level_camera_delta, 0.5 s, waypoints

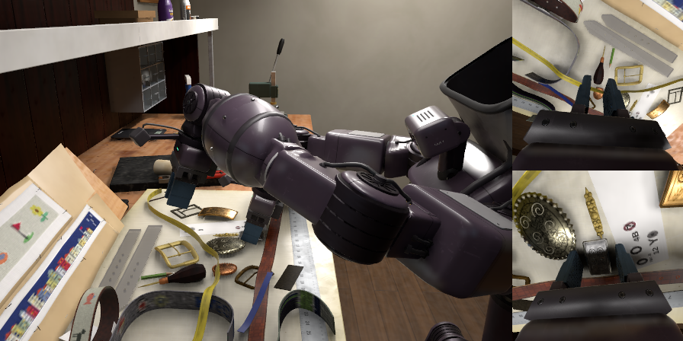R -14 488 985, -33 94 4, 10 0 100, 54. L -145 313 774, -35 93 -9, -28 -1 96, 23. Camera 532, 0 32 95, 100 1 0

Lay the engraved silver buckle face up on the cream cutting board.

R500500500500500500472 L500500499
